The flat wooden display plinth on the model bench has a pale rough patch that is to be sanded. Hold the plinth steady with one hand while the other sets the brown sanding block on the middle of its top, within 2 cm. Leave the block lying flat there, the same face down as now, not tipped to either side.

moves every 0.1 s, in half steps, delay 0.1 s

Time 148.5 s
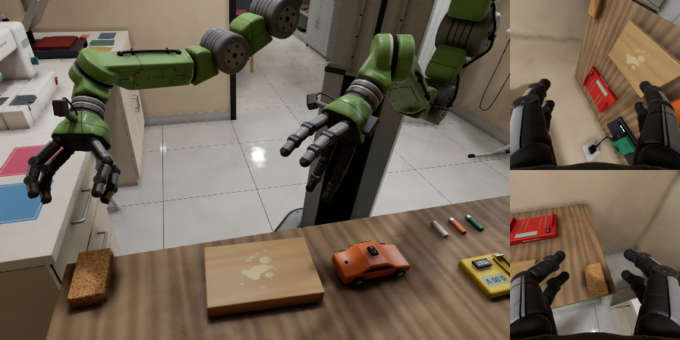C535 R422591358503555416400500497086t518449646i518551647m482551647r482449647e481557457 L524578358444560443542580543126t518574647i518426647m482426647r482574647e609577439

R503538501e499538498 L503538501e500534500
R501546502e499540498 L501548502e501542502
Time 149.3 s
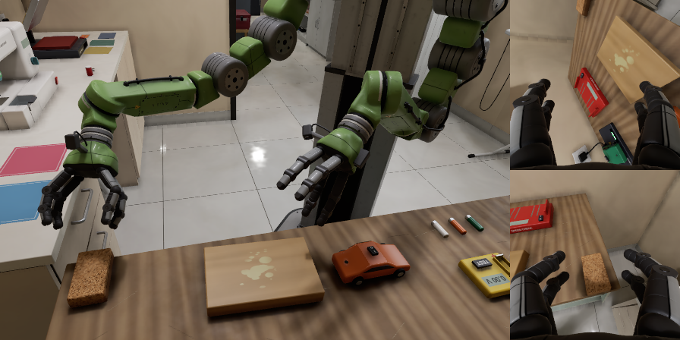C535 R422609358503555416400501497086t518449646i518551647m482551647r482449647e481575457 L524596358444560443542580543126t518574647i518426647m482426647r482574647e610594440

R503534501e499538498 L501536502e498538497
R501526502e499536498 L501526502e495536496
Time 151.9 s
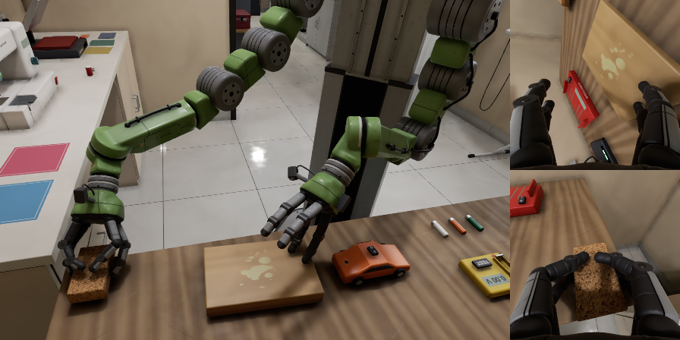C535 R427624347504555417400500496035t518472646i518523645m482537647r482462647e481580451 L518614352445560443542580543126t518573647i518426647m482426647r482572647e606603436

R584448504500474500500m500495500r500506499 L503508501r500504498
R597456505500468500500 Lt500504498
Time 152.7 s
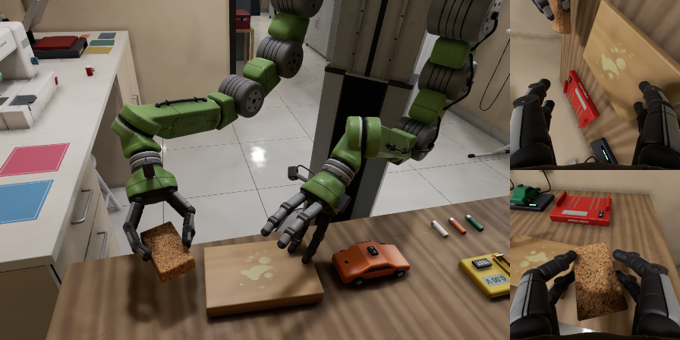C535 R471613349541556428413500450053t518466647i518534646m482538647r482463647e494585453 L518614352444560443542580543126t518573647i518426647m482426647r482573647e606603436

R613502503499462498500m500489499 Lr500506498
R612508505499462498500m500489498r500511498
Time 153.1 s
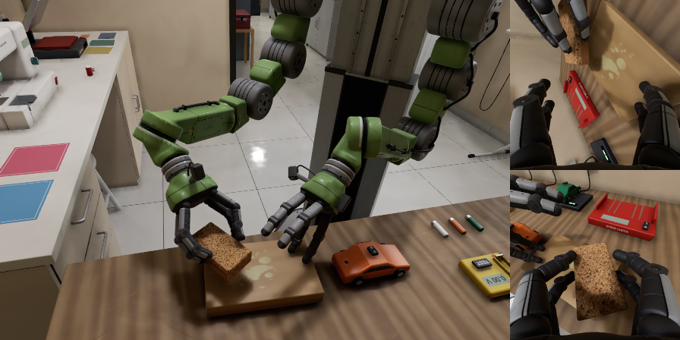C535 R494614351558556441429499429053t518466647i518534646m482537647r482463647e500586452 L518614352444560443542580543126t518574647i518426647m482426647r482574647e606603436

R576522502502478499500m500488498r500513498
R554520502500490500500m500487498 Lr500506497
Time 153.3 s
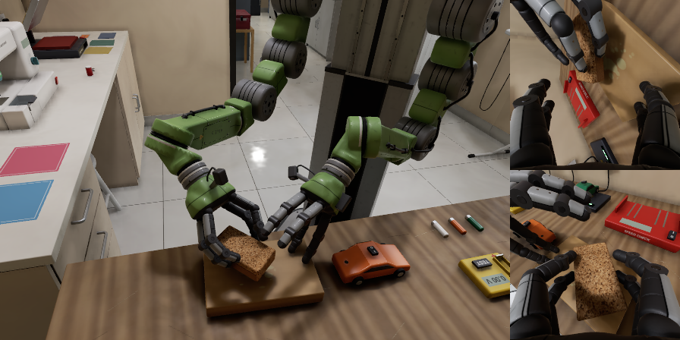C535 R501616351563556446435500424053t518466647i518534646m482537647r482463647e502586450 L518614352444560442542580543126t518574647i518426647m482426647r482574647e606603436

R528514503r500514498
Rm500486498r500515498
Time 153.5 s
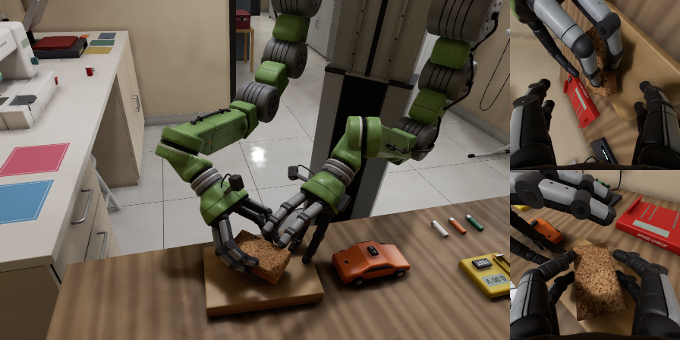C535 R507619351564556447437500422053t518466647i518534646m482537647r482463647e504587451 L518614352444560443542580543126t518574647i518426647m482426647r482574647e606603436

hold
Rm500485497r500516497
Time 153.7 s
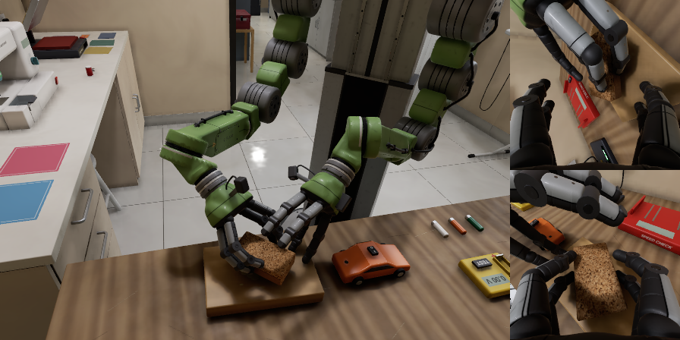C535 R507619351564556447437500422053t518466647i518534646m482537647r482463647e504587451 L518614352444560443542580543126t518574647i518426647m482426647r482574647e606603436

hold
Rm500484497r500517497
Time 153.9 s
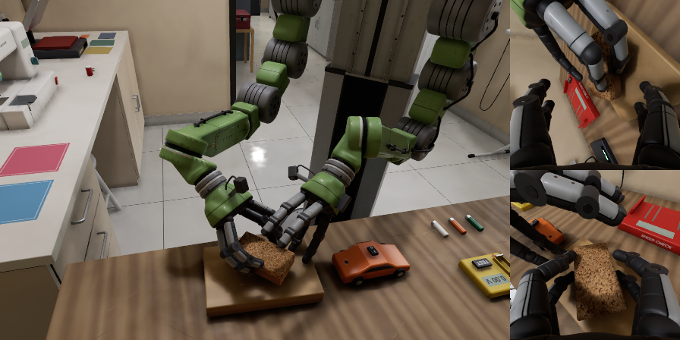C535 R506619351564556448437500422053t518466647i518534646m482537647r482463647e504587451 L518614352444560443542580543126t518574647i518426647m482426647r482574647e606603436

R501500502m500484497
Rm500483497r500518497
hold
Rm500482497r500519496
hold
Rr500520496
R502502499m500481497
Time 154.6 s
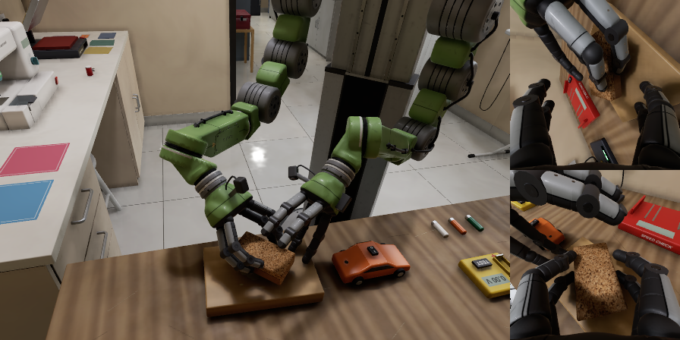C535 R506619351564556447437500422053t518466647i518534646m482537647r482463647e504587451 L518614352444560443542580543126t518574647i518426647m482426647r482574647e606603436

R500510500r500521496
R501516502m500480496
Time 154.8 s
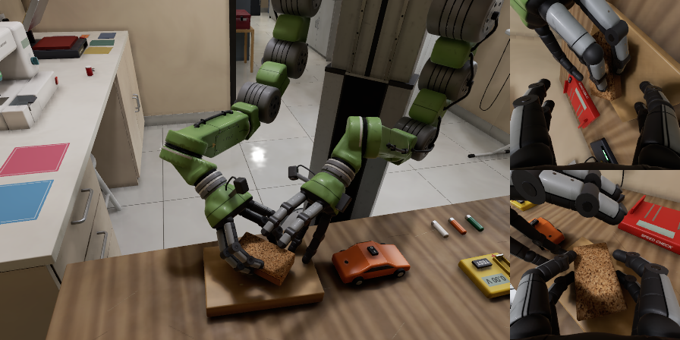C535 R506620351564556448437500422053t518466647i518534646m482537647r482463647e504588451 L518614352444560443542580543126t518574647i518426647m482426647r482574647e606603436

R501518502 Lr500506497
R501518502m500479496r500522495
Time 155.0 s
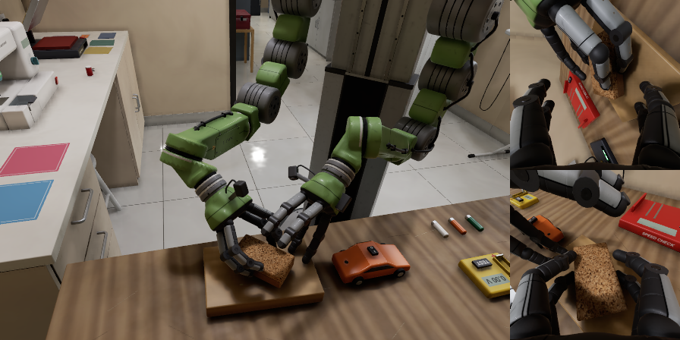C535 R506622351565556448437500422053t518466647i518534646m482537647r482463647e504588451 L518614352444560443542580543126t518574647i518426647m482426647r482574647e606603436

R500512500
R500508500t500494500i500506500m500484497r500517496
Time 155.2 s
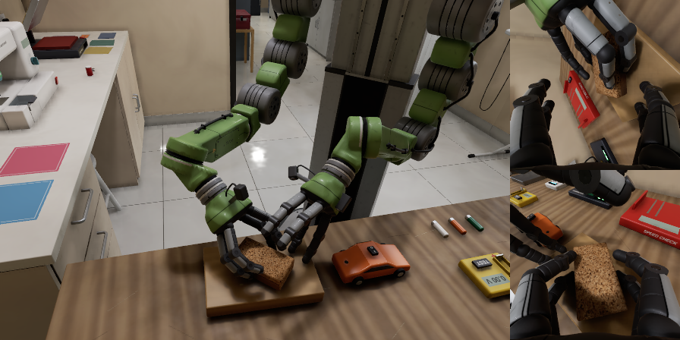C535 R506623351565555447437500422053t518466647i518534646m482537647r482463647e504588451 L518614352444560443542580543126t518574647i518426647m482426647r482574646e606603436

R501506502t500489500i500511500m500490498r500510498 Lr500506498
Rt500488500i500512500m500494499r500507498
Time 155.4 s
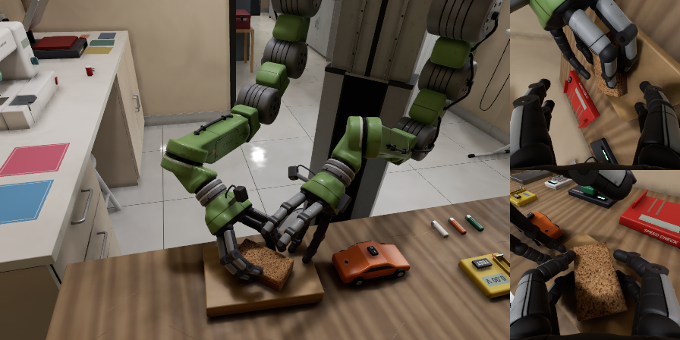C535 R506624351565555447437500422062t518461647i518539646m482537647r482463646e504588451 L518614352444560443542580543126t518574647i518426647m482426647r482574646e606603436

Rm500495499r500505499
Rm500497499r500503499
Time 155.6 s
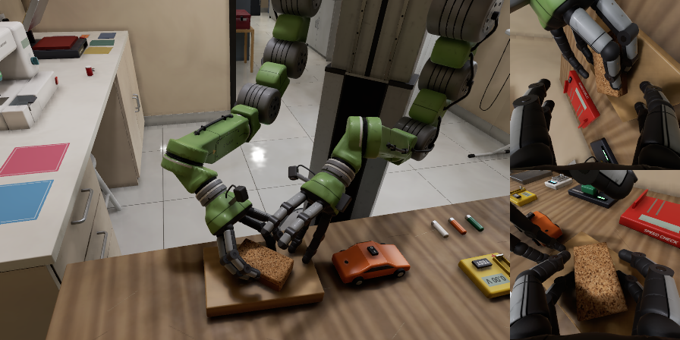C535 R506624351564555447437500422075t518454647i518545646m482538646r482463646e504588451 L518614352444560443542580543126t518574647i518426647m482426647r482574647e606603436

Rm500498500r500501500
R501496502m500499500r500499500
R498482501m500501500r500498500
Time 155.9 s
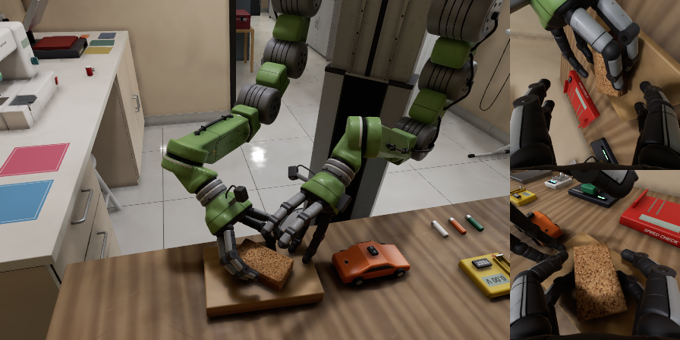C535 R506624351564556448437500422078t518453647i518547646m482539646r482462646e504588451 L518614352444560443542580543126t518574646i518426647m482426647r482574647e606603436

R493464504m500503500r500496500 L505500504
R482448509m500504500r500496500 L509480506
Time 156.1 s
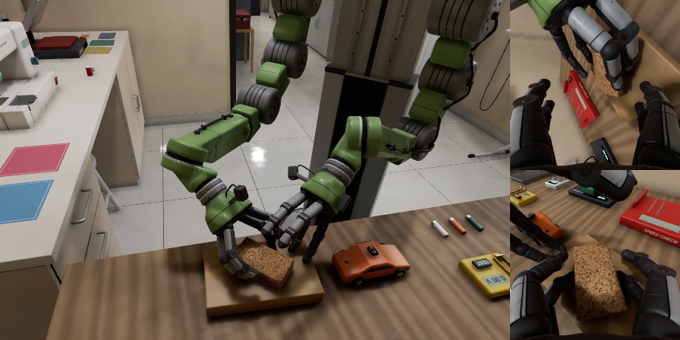C535 R506622351564556447437500422078t518453647i518547646m482539646r482461646e504588451 L518614352444560443542580543126t518574646i518426647m482426647r482574647e606603436

R469440518t500498499i500502500m500509500r500491500 L519456514t500503499
R453434527t500492499i500508500m500514500r500486500 L537436526t500498501r500499500
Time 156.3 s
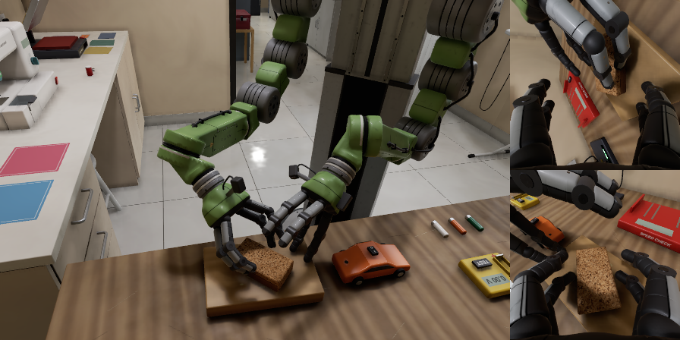C535 R504616352564556447437500423078t518453647i518547646m482541646r482458646e502586452 L519611352444560443542580543126t518578645i518426647m482426647r482579645e607603437

R444440535t500487500i500513500m500518500r500482500 L552434538t500496502r500496502
R441452535t500484500i500517500m500519500r500481500e469484501 L558442540r500495502
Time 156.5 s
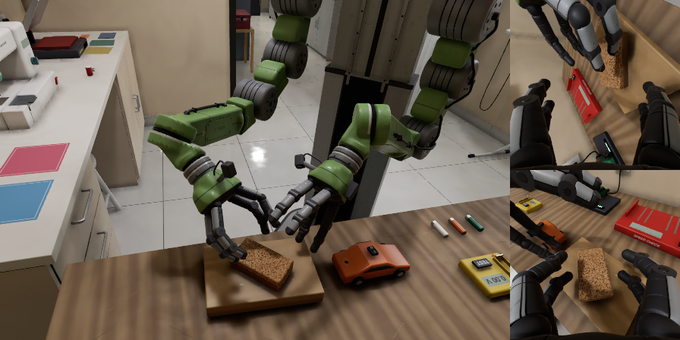C535 R498609355564556447437500423086t518449646i518551647m482550647r482450646e500584453 L524604355444560443542580543126t518577646i518426647m482426647r482578645e609602439

R448464530t500482500i500518500m500519500r500481500 L553456536
R460474522t500488501i500516500m500515500r500485500 L543470529t500499500
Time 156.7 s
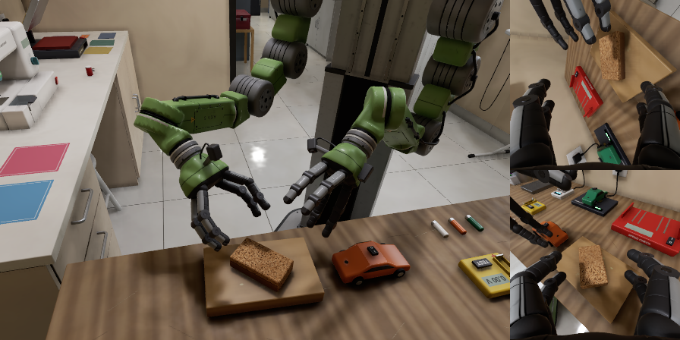C535 R492604359564555447437500423107t518438647i518561647m482562647r482438647e496583453 L530599360444560443542580543126t518575647i518426647m482426647r482576646e613601442

R474486515t500493501 L529480519
R488492508t500495500i500504500 L514490507
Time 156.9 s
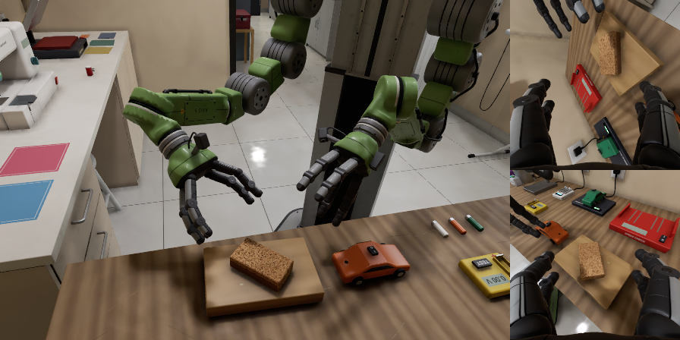C535 R487602361564555447437500423126t518429647i518572647m482572647r482428646e495581453 L534596362444560443542580543126t518574647i518426647m482426647r482575646e615601444

Rt500497499
hold
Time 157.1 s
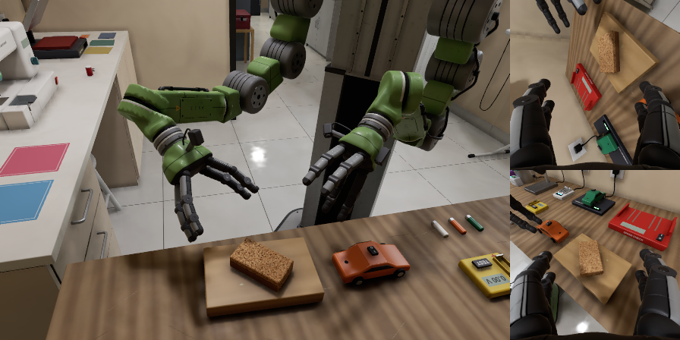C535 R487602362564556447437500422126t518427647i518574647m482574647r482426646e495581453 L535595363444560443542580543126t518574647i518426647m482426647r482574646e615600444

hold
L502500503
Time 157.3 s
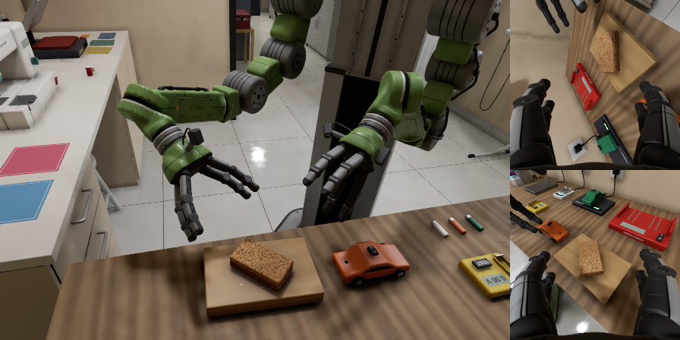C535 R487602362564556448437500422126t518426646i518574647m482574647r482426646e495581453 L535595363444560443542580543126t518574647i518426647m482426647r482574646e615600444

hold
hold
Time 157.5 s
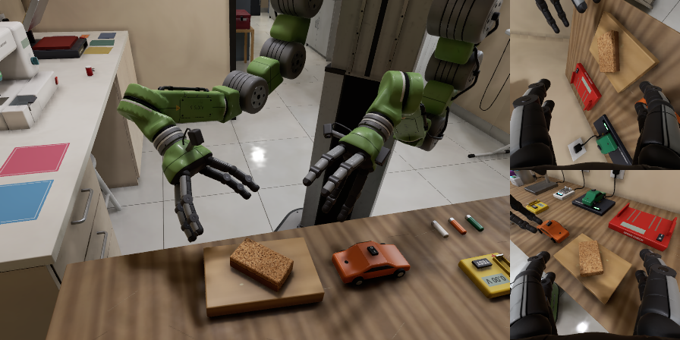C535 R487602362564556448437500422126t518426646i518574647m482574647r482426646e495581453 L535595363444560443542580543126t518574647i518426647m482426647r482574646e615601445

hold
hold
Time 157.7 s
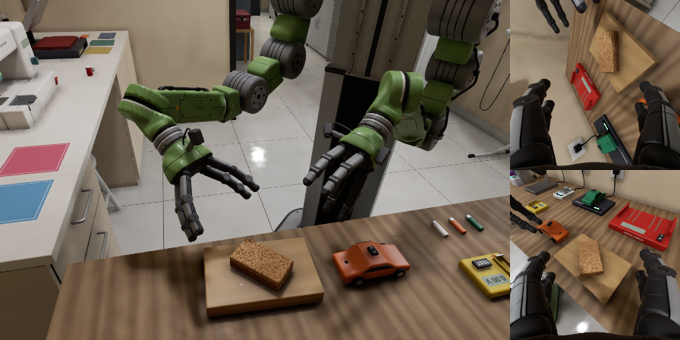C535 R487602362564556448437500422126t518426646i518574647m482574647r482426646e495581453 L535595363444560443542580543126t518574647i518426647m482426647r482574646e615601445

hold
hold
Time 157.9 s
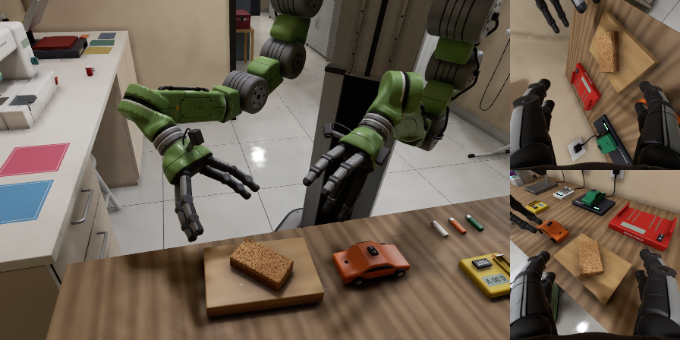C535 R487602362564556448437500422126t518426646i518574647m482574647r482426646e495581453 L535595363444560443542580543126t518574647i518426647m482426647r482574646e615601445

hold
hold
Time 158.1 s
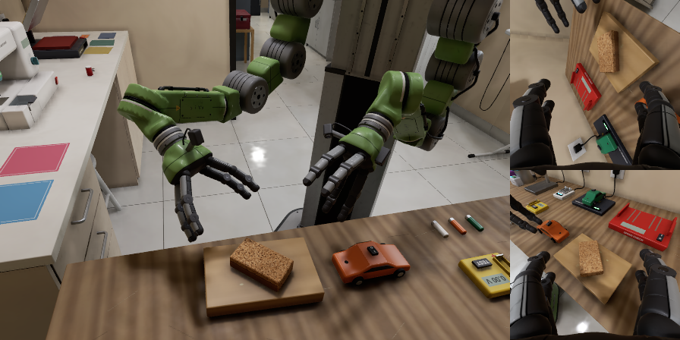C535 R487602362564556448437500422126t518426646i518574647m482574647r482426646e495581453 L535595363444560443542580543126t518574647i518426647m482426647r482574646e615601445

hold
hold
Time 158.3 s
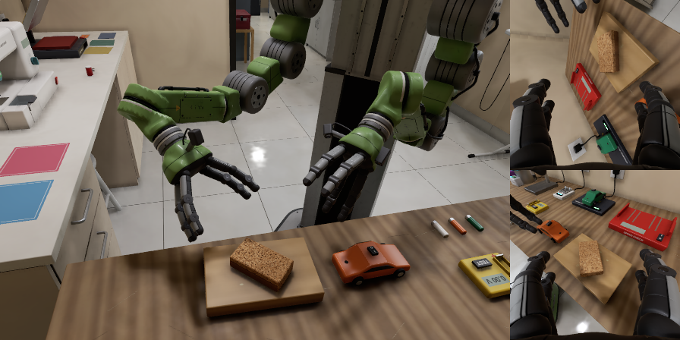C535 R487602362564556448437500422126t518426646i518574647m482574647r482426646e495581453 L535595363444560443542580543126t518574647i518426647m482426647r482574646e615601445

done
